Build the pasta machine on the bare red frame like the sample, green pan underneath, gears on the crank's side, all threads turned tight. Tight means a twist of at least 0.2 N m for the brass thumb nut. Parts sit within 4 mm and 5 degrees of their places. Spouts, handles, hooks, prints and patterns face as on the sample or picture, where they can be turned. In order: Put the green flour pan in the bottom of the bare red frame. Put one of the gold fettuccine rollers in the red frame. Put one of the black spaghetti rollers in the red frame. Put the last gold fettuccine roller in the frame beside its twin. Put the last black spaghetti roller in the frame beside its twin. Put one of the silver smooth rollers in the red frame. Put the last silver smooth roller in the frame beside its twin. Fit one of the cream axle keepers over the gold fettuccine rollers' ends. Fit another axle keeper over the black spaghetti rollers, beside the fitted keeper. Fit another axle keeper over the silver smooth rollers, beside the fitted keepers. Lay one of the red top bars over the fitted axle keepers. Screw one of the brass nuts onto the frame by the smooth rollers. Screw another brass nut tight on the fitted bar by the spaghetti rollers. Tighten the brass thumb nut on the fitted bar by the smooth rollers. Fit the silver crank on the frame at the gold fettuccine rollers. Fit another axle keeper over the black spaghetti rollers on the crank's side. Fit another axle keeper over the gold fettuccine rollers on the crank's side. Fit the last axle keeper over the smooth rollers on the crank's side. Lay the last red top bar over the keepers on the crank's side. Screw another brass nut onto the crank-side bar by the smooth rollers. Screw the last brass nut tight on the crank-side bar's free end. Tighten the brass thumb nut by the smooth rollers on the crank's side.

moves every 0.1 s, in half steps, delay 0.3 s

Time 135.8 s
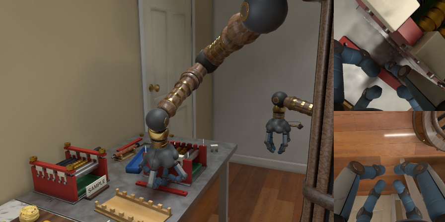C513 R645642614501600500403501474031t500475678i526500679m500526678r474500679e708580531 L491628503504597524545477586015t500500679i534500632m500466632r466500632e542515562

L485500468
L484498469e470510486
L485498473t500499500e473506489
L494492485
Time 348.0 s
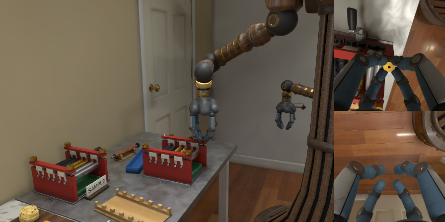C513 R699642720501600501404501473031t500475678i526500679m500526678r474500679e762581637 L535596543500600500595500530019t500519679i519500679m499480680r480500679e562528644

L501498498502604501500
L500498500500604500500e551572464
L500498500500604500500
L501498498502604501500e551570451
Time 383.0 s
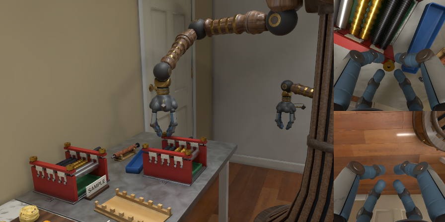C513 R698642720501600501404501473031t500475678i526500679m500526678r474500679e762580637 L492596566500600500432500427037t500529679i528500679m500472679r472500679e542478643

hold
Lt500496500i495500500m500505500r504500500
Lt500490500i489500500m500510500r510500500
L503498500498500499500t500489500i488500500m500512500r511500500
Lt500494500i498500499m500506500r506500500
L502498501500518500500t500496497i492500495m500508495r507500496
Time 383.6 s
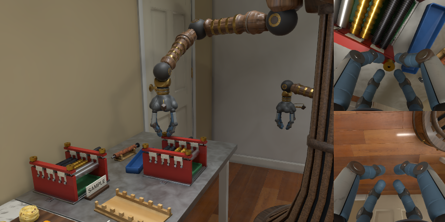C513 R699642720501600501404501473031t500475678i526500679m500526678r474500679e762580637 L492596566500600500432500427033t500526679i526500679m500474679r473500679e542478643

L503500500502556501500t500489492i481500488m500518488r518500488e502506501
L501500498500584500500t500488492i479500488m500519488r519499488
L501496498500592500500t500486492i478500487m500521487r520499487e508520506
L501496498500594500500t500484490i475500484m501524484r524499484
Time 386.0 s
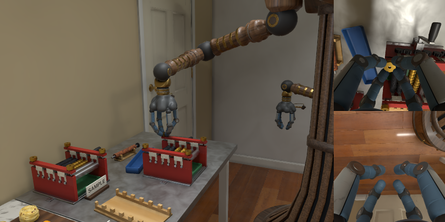C513 R699642720501600501404501474031t500475678i526500679m500526678r474500679e762580637 L492596566500600500596500527019t500519678i518495677m494481678r480505678e554509648

Lt500488493i482509489m509520488r519492489
L501496498t500496498i494503497m503506497r505497497
Lt500501500i500500499m500499500r499500500
L501496498t500501500i501500500m500499500r498500500
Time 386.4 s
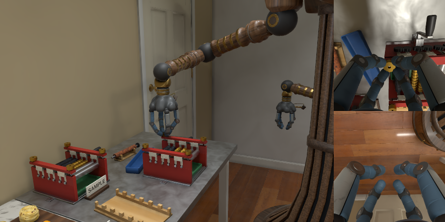C513 R699642720501600501404501473031t500475678i526500679m500526678r474500679e762580637 L492596566500600500597500525019t500520678i518495678m495481678r481505677e554509647

Lt500501500i501501500m500498500r498499500
Lt500502500i501501500m500498500r498499500
Lt500505500i506502500m502494500r495498501
Lt500506500i508505500m504494501r495497501
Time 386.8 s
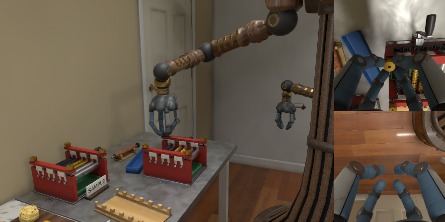C513 R699642720501600501404501473031t500475678i526500679m500526678r474500679e762580637 L492596566500600500597500524024t500522678i521494678m494479678r478506678e554509647

Lt500504500m504495500r496496500
Li503503500m504498500r497497500
Li501502500m502499500
Li500501501r499499501
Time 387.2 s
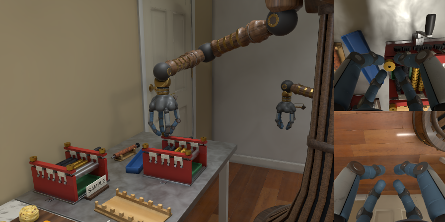C513 R699642720501600501404501473031t500475678i526500679m500526678r474500679e762580637 L492596566500600500597500523035t500528678i527498678m497473679r474502678e554509647

hold
Lm501499500
hold
hold
Lt500502501i501500500m500498501r498500500
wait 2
Li501500500
L501494498
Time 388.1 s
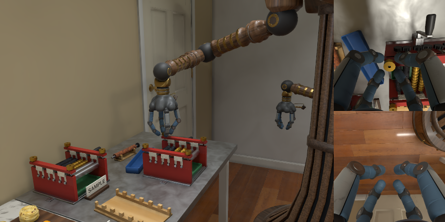C513 R699642720501600501404501473031t500475678i526500679m500526678r474500679e762580637 L492596566500600500597500523040t500530679i529500679m500470679r470500679e554509647

L501478498
L504460498500492500500
L515448494500466500500e496458512
L526450487500438500500e493452509
L535468482500416500500e492456507
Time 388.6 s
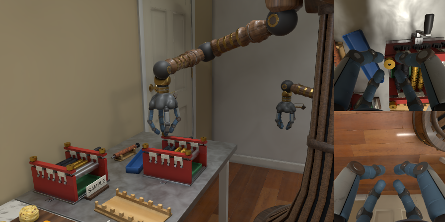C513 R698642720501600501404501473031t500475678i526500679m500526678r474500679e762580637 L492592566500600500597500526040t500530679i530500679m500470679r470500679e554507648

L539490480500402500500e493462505
L539498480500398500500
L540498478500396500500
L540498478501396498500e488470496
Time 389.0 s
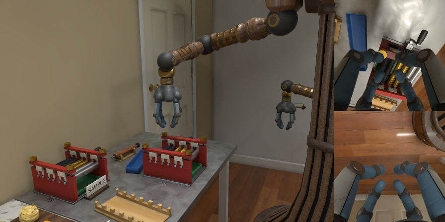C513 R699642720501600501404501473031t500475678i526500679m500526678r474500679e762581637 L499585562500600500565500576040t500530679i530500679m500470679r470500679e552497650

L539498480501396498500e488464499
L540498478498396499500e490464497
L540498478498396499500e489470494
L540498478500398500500e488470493
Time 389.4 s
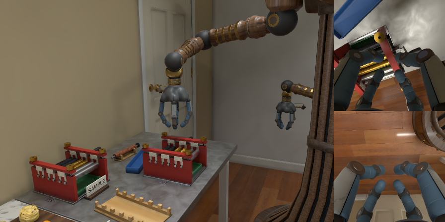C513 R699642720501600501404501473031t500475678i526500679m500526678r474500679e762580637 L507585558500600500490500600040t500530679i530500679m500470679r470500679e549490649

L540498478500398500500e486468492
L540498478500396500500e486466492
L539498480498396499500e486464489
L539498480498396499500e484464485
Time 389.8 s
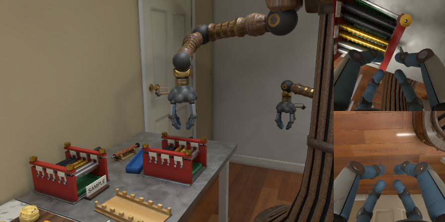C513 R699642720501600501404501473031t500475678i526500679m500526678r474500679e762580637 L516585553500600500422500562040t500530679i530500679m500470679r470500679e546483647

L540498478500396500500e482468484
L540498478500396500500e480468480
L540498478500396500500e480466480
L539498480500398500500e480466477
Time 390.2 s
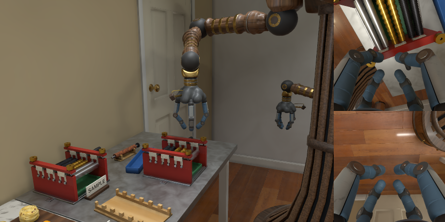C513 R699642720501600501404501473031t500475678i526500679m500526678r474500679e762580637 L525585549500600500401500487040t500530679i530500679m500470679r470500679e542475643

L536504480501404498500e477470474
L528528484498428499500e480496474
L517552491498454499500e485526480
L509552495500478500500
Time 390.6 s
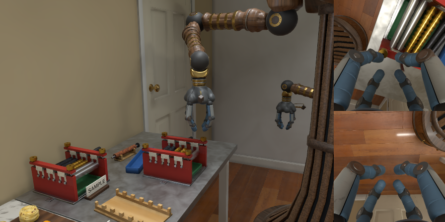C513 R699642720501600501404501473031t500475678i526500679m500526678r474500679e762580637 L533585545500600500439500421040t500530679i530500679m500470679r470500679e536468637

L504536498
L501516498
hold
hold
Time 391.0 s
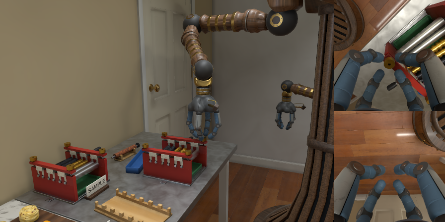C513 R698642720501600501404501473031t500475678i526500679m500526678r474500679e762580637 L535595543500600500458500409040t500530679i530500679m500470679r470500679e534474633

L503498500
hold
Lt500499500i499500500m500501500r501500500
Lt500493500i493500500m500507500r507500500
Lt500487500i488500500m500513500r512500500
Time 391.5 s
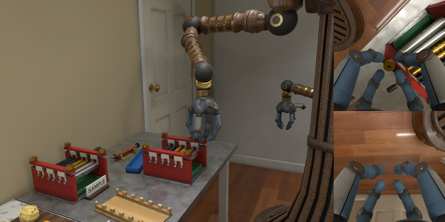C513 R699642720501600501404501473031t500475678i526500679m500526678r474500679e762580637 L535596543500600500457500410040t500530679i530500679m500470679r470500679e534474634

L501500498t500487500i487500500m500513500r513500500
Lt500496498i494500497m500506497r506500497
L502500501501526498500t500492494i487500492m500513491r512500492
L502500501501568498500t500485489i477501484m500523484r522500485
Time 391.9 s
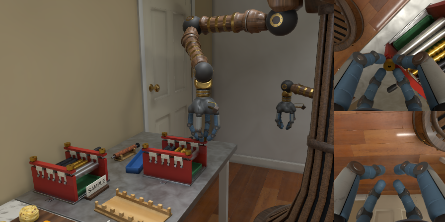C513 R699642720501600501404501473031t500475678i526500679m500526678r474500679e762580637 L535596543500600500457500410022t500520680i521500680m500479680r479500680e534475633

L501498498500594500500t500481488i473501483m501526483r526499484
L501496498500600500500
L502496501502600501500i475503484m503526484r525497484
L502496501502600501500i475505484m504526484e530554521
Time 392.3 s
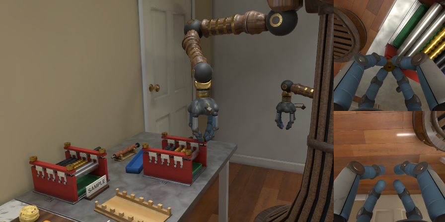C513 R698642720501600501404501473031t500475678i526500679m500526678r474500679e762581637 L535596543501600500423501436019t500519678i519498678m498481678r481502678e537483637

L502496501502600501500m505526484r525496484
L502496501502600501500
L503494500502600501500t500484491i477505486m505523486r522496486
L503496500500600500500t500483490i475506484m505526484r525496484
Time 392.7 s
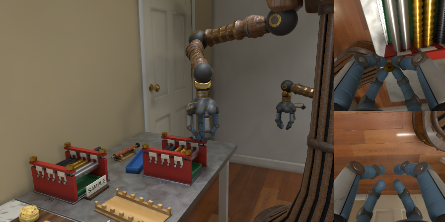C513 R698642720501600501404501473031t500475678i526500679m500526678r474500679e762580637 L535596543501600500400501508018t500519678i519498678m498481678r481502678e543496642

L503496500500598500500t500484491i477506486m505523486r522495486e535558510
L503494500502600501500t500486492i480506488m505521488r520495488
L503496500503600500500t500487493i481506489m505519489r518496490
L501496498502600501500t500486492i480506488m505521488r520495488
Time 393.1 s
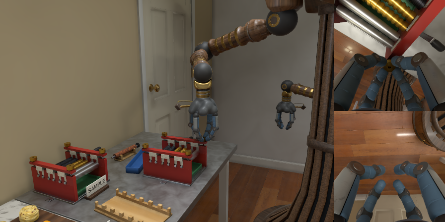C513 R698642720501600501404501473031t500475678i526500679m500526678r474500679e762581637 L535596543501600499433501574019t500519678i519498678m498481678r481501678e552510645

L501496498502600501500t500488493i483507489m506518489r517495490
L503496500500600500500i483507490
L502496501500582500500e536550490
L501496498503556500500t500487493i481507489m506520489r519495489
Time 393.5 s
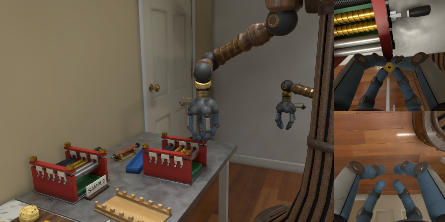C513 R699642720501600501404501473031t500475678i526500679m500526678r474500679e762581637 L535596543500600500503500600019t500519678i519499678m499481678r481501678e560526644

L501496498503540500500t500485491i478507487m506523486r522495487
L501496498500534500500t500483490i476507485m506525484r524495485
L503496500500532500500t500482489i475507484m507526483r526494484
L503494500502534501500
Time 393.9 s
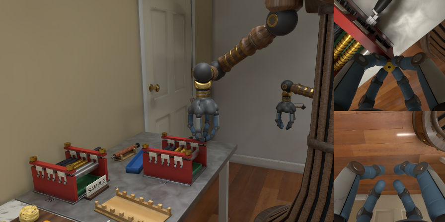C513 R698642720501600501404501473031t500475678i526500679m500526678r474500679e762580637 L535596543501600500549500587019t500519678i519499678m498481678r480502678e566535641

L501496498502552501500i475508484
L500496500500578500500
L503494500500578500500
L501496498502556501500t499482489i476510484m511525483r526490483
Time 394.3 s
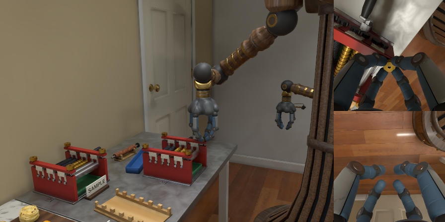C513 R698642720501600501404501473031t500475678i526500679m500526678r474500679e762581637 L535596543500600500573500568019t500519678i519499678m498481678r481502678e571542639

L501496498502540501500t499482489i476514484m515526483r526488483e514522486
L500494500500536500500t499482489i475517484r524486484
L500494500500536500500t499482489i475519483m517525484r523484485
L500494503502536501500t499482489i474521482r522482485
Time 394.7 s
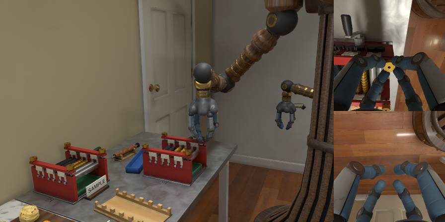C513 R699642720501600501404501473031t500475678i526500679m500526678r474500679e762581637 L535596543500600500595500530018t500519678i519493677m493481677r482506677e577551634

L500494503502526501500t499482489i474522482m519524484r521480486
L500494503500514500500t499482489m521524484r521478486
Lt499482489m522523484
Lt498482489
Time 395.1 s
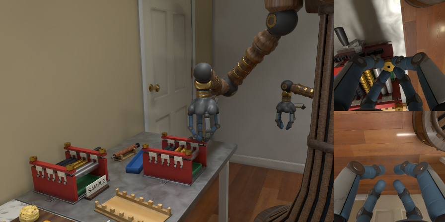C513 R698642720501600501404501473031t500475678i526500679m500526678r474500679e761581637 L535596543500600500600500508017t500519678i519492677m492483677r483508677e581556631

Lt498482489m522524484
Lt498482489i473522482m522523485r521485486
L503498500500500500500t498481489m521522485r520491487
Lt498481489
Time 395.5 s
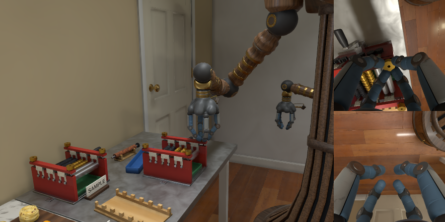C513 R698642720501600501404501473031t500475678i526500679m500526678r474500679e761581637 L535596543501600499600499507017t500520678i519492678m493483677r483496677e581556631

Lt498481489r520492487
Lt498479487m510520486r514503491
Lt499477485m499516490r500511501
Lt499477486i482497489m486508496r500516503
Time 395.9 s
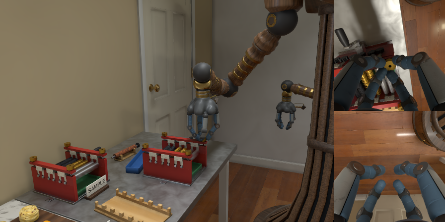C513 R699642720501600501404501474031t500475678i526500679m500526678r474500679e762581637 L534596544501600500600499507016t500521679i518500677m510486675r494485669e581556631

Lt500481489i484486490r499520504
Lt500484490i485491490m493506497r498516504
Lt500493496i495495496m496502498r499504501
Lt500502500i503499500m500499499r500500499
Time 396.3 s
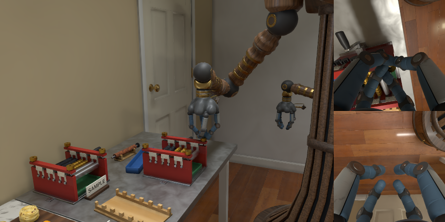C513 R699642720501600500404501474031t500475678i526500679m500526678r474500679e762581637 L535596544500600500600500506000t500518677i510513673m514498667r496483669e581556631

Lt500503500i504499500m500498500r499500500
Lt500504500i505498500m499497500r497500500
Lt500503499i505498500m498497500r496500500
Lt500504500i505498500m498495501r495500500
Lt500505500i511494503m496484507r487508506
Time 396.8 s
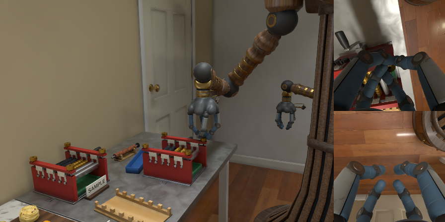C513 R699642720501600501404501473031t500475678i526500679m500526678r474500679e762581637 L535596543500600500600500506005t500521678i514514672m516496667r496483668e581557631

Lt500505501i512489505m489477511r484510508
Lt500503501i509490505m488473514r485512508
Li505493503m488471514r487505506
Li502497502m489470514r492508504
